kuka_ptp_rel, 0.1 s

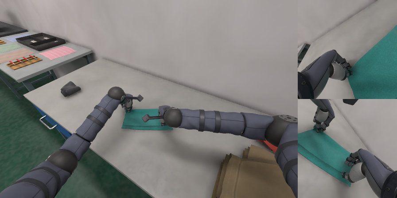R joints 71 32 -93 106 25 -72 83, 568 -69 843, 14 1 -99, 99 6 14, 25, tips 15 27 124, 21 66 125, 4 67 125, -12 67 121, -28 69 109. L joints 43 13 -34 77 19 -74 23, 669 113 828, 0 -1 -100, -99 13 0, 1, tips 15 -34 126, 21 -51 126, 5 -50 127, -13 -47 122, -28 -49 109. Torso joints 669. Base. Head 0 42. Camera 134 0 1387, 74 0 -67, 0 -100 0

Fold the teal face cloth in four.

R: GRIP(25.4)
L: GRIP(0.0)
